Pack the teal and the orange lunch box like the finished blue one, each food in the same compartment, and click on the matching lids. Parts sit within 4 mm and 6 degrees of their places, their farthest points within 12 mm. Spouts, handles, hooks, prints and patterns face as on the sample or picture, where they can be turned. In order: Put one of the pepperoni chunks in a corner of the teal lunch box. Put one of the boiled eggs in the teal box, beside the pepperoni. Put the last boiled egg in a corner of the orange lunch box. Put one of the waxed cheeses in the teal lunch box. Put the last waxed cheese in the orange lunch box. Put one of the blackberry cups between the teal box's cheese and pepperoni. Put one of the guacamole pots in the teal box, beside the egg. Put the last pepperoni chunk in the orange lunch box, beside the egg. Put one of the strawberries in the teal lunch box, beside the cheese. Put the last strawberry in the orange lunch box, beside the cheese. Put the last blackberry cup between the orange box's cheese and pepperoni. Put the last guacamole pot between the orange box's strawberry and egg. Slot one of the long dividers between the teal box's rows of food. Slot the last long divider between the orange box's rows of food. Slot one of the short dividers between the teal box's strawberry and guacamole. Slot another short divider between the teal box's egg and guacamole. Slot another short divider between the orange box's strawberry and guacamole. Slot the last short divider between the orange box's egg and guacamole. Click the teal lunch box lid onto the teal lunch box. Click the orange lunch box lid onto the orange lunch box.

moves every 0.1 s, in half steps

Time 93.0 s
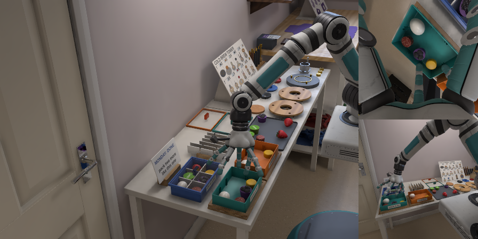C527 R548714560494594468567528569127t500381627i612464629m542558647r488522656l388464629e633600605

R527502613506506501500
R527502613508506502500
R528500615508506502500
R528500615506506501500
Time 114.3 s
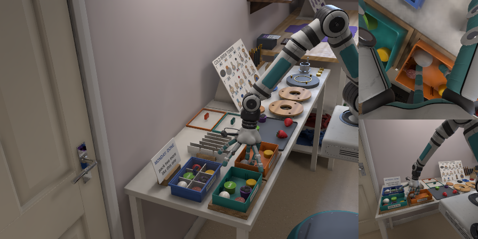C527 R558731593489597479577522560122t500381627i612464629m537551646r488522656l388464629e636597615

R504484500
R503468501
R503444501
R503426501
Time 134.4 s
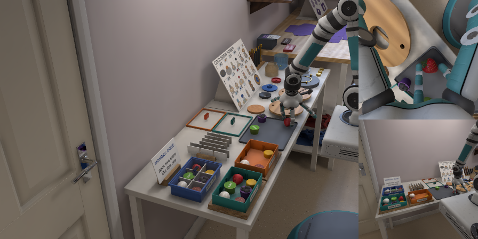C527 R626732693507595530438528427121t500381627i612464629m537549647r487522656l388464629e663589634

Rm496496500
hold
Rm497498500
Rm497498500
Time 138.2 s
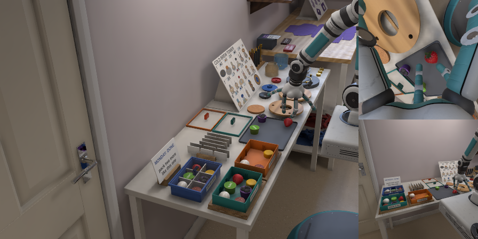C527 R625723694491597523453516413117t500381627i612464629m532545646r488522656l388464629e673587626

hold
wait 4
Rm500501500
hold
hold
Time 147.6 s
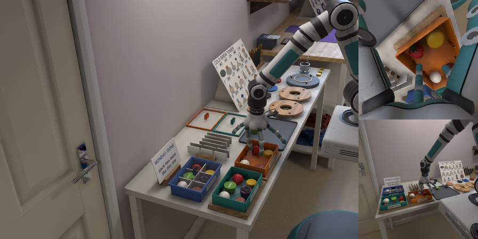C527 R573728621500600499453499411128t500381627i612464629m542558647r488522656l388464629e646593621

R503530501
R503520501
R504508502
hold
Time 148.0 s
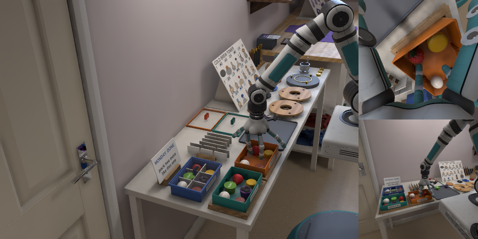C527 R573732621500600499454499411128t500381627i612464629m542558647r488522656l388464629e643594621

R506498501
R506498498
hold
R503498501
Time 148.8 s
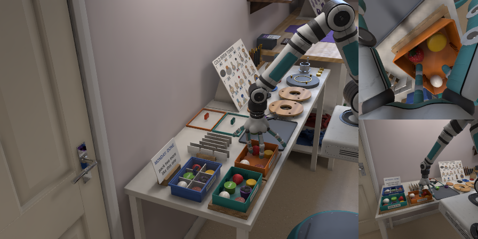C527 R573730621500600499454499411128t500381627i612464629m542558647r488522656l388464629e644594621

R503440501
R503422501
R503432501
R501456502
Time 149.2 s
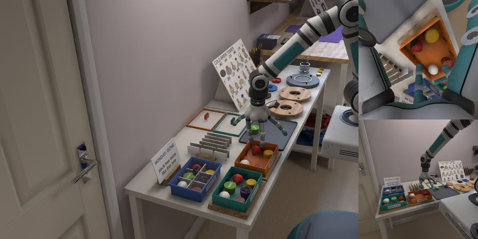C527 R574716621499600499454499411128t500381627i612464629m542558647r488522656l388464629e653590620

R501476502
R501488502
hold
hold
hold
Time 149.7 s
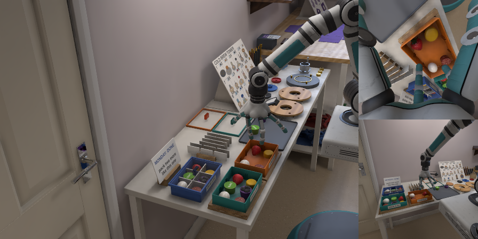C527 R573714621500600499454499411128t500381627i612464629m542558647r488522656l388464629e655590620

R503514501
R500530500
R500534500502500499500
R500530500
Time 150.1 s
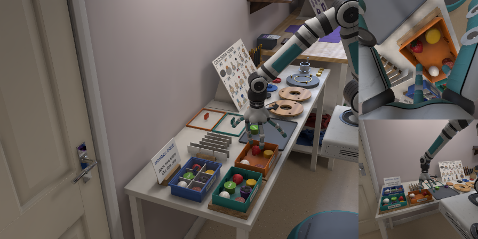C527 R573720621500600500454500411128t500381627i612464629m542558647r488522656l388464629e651591620

R503518501
R503508501
hold
hold
hold
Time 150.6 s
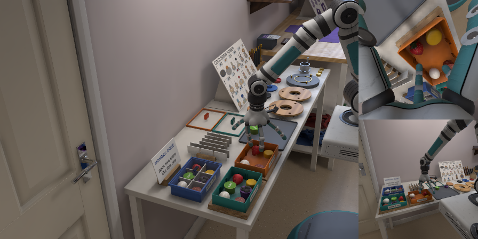C527 R573722621500600500454500411128t500381627i612464629m542558647r488522656l388464629e649591620

R503512501499498503500
R503526501
R502532499
R502532499
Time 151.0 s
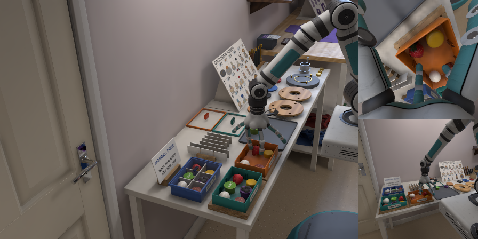C527 R573727621499600500454499411128t500381627i612464629m542558647r488522656l388464629e646593620

R503528501
R503520501
R504510502
R506502501
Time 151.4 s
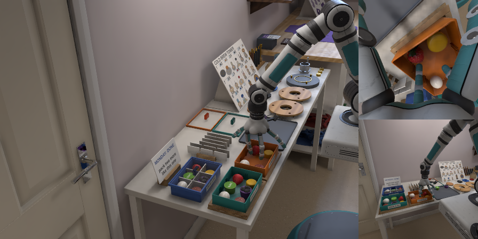C527 R573732621499600500454499411128t500381627i612464629m542558647r488522656l388464629e643594620

R506498501
R506496501
R504498500
hold
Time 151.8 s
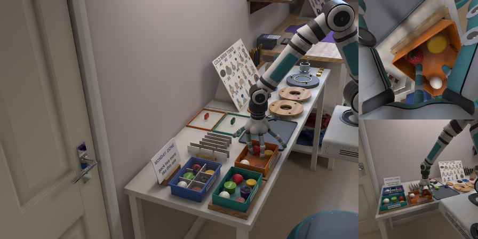C527 R574732621499600500454499411128t500381627i612464629m542558647r488522656l388464629e643594620

R500498500
R498496501
R501484502
R501468502
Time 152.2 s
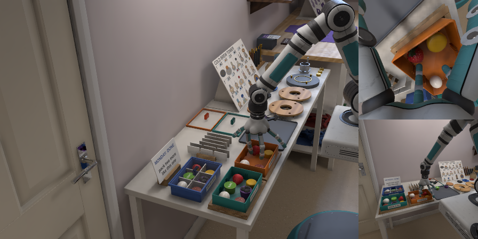C527 R573731621499600500454499411128t500381627i612464629m542558647r488522656l388464629e644593620

R503442501
R504422502
R504432502
R501454502
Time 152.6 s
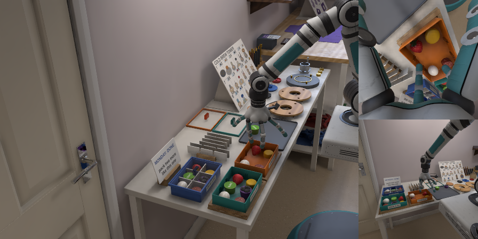C527 R574717621499600500454499411128t500381627i612464629m542558647r488522656l388464629e654590620

R500476500
R501490502
R503496501
hold
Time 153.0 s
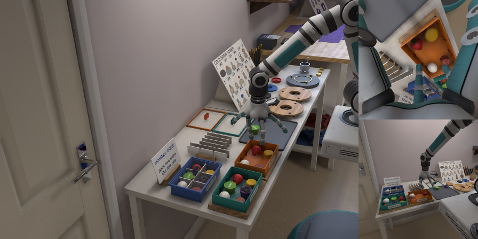C527 R573713621499600500454499411128t500381627i612464629m542558647r488522656l388464629e656590620

hold
hold
R501516502
R501530502499502498500
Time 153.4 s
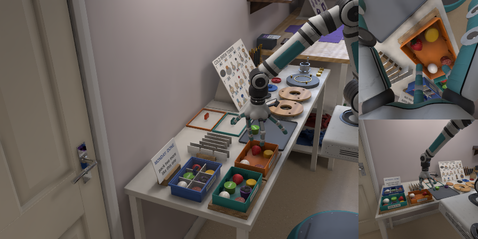C527 R574716621499600500454499411128t500381627i612464629m542558647r488522656l388464629e655590620

R503534501
R500530500
R503518501
R503506501
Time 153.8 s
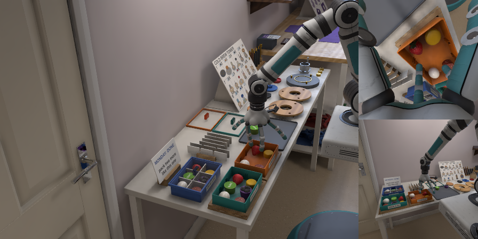C527 R573722621500600499454499411128t500381627i612464629m542558647r488522656l388464629e650591620

hold
R501500502
hold
hold
hold
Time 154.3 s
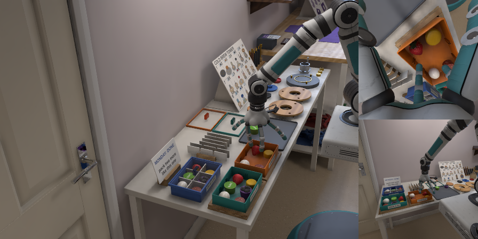C527 R573722621500600499454499411128t500381627i612464629m542558647r488522656l388464629e649591620

R501510502
R501524502501500502500
R501534502
R503534501
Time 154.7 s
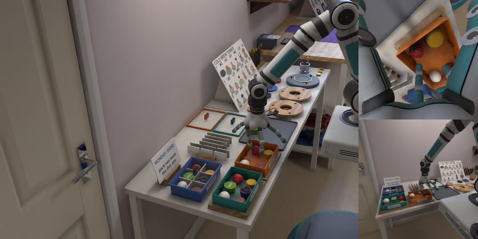C527 R573727621500600500454500411128t500381627i612464629m542558647r488522656l388464629e646593620

R503528501
R503520501
hold
R506500501
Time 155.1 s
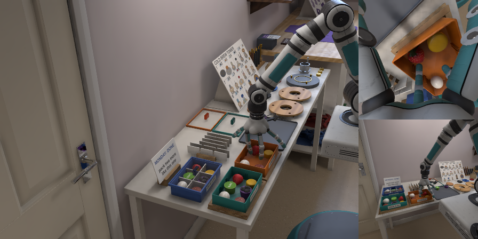C527 R573732621500600500454500411128t500381627i612464629m542558647r488522656l388464629e643594621

hold
R506498501
hold
hold
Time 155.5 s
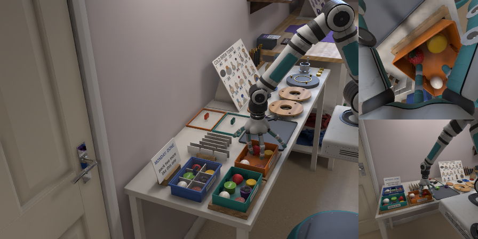C527 R574732621499600500454500411128t500381627i612464629m542558647r488522656l388464629e643594621

R500498500
R500496500
R500486500
R501468502
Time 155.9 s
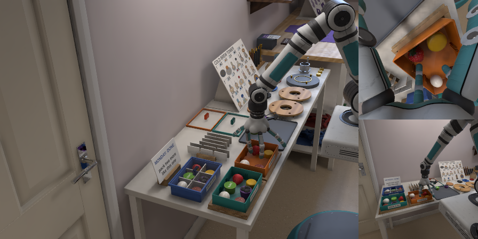C527 R573730621499600500454499411128t500381627i612464629m542558647r488522656l388464629e644594620

R503440501
R503422501
R503432501
R501456502
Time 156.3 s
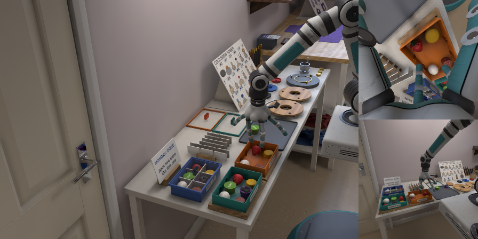C527 R574716621499600500454499411128t500381627i612464629m542558647r488522656l388464629e654590620

R501476502
hold
R503496501
hold
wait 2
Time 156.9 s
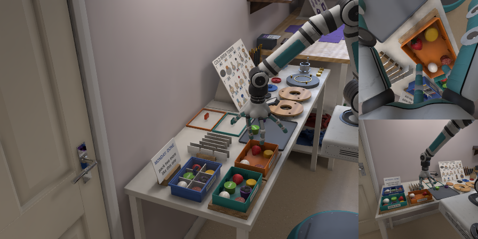C527 R573713621499600500454500411128t500381627i612464629m542558647r488522656l388464629e656590620

R501514502
R501530502
R503536501
R503530501500500500500
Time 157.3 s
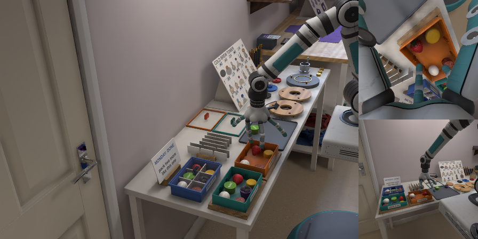C527 R573719621500600500454500411128t500381627i612464629m542558647r488522656l388464629e652591620

R503518501
R501506502
hold
hold
hold
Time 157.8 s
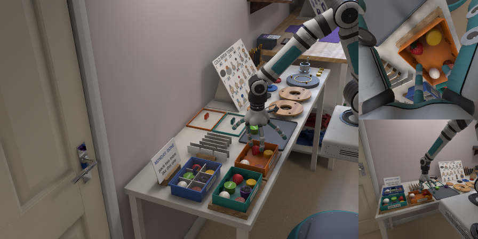C527 R573722621500600500454500411128t500381627i612464629m542558647r488522656l388464629e650591620

R502512499
R500526500
R501534502
R503534501
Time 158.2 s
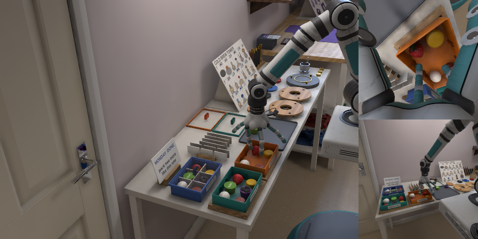C527 R573727621500600500454500411128t500381627i612464629m542558647r488522656l388464629e646593620

R503528501
R503520501
R504510502
R506502501
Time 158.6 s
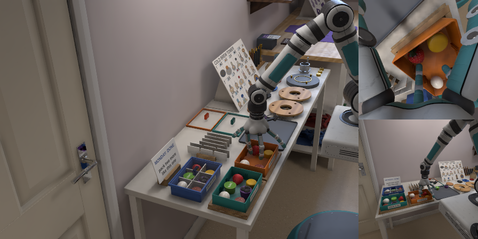C527 R573732621500600500454500411128t500381627i612464629m542558647r488522656l388464629e643594621

R506498501
R506498498
R504498500
hold
